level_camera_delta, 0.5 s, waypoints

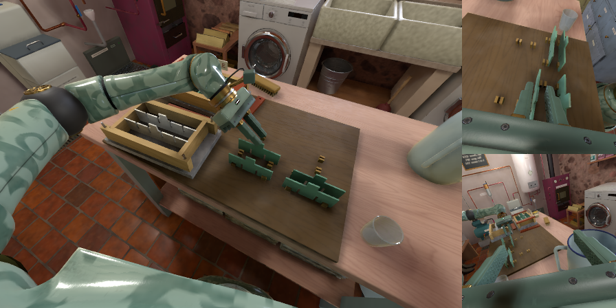R 548 186 149, -65 13 75, 75 0 66, 110. L 73 367 324, 67 64 -37, -49 0 -87, 20. Base. Camera 461, 0 81 59, 100 0 0

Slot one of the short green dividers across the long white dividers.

R500500500 L500524500501500500500 B500500500
